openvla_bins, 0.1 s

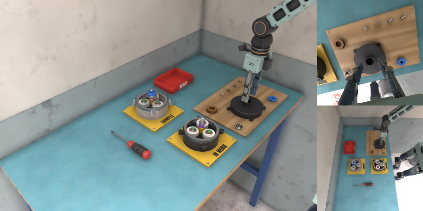R 365 -48 1113, 1 80 60, 70 -44 57, 54. Base. Camera 1583, -1 -80 -60

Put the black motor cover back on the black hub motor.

127 129 129 128 128 128 100 128 128 128
